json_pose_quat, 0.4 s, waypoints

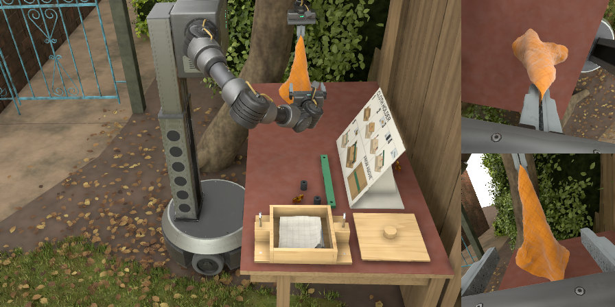R 471 -179 1089, -2 100 3, 100 2 0, 110. L 450 36 1196, 0 0 -100, -100 -2 0, 2. Base. Camera 359 -1811 1968, -10 80 -59, 99 9 -5
{"right": {"position": [0.471, -0.179, 1.089], "rotation": [0.512, -0.487, -0.498, -0.502], "gripper": 0.110}, "left": {"position": [0.450, 0.036, 1.196], "rotation": [0.000, 0.714, -0.700, -0.002], "gripper": 0.002}, "base": [0.000, 0.000, 0.000]}

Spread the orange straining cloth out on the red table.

{"left": {"position": [0.450, 0.037, 1.196], "rotation": [0.001, 0.714, -0.700, 0.000], "gripper": 0.000}}
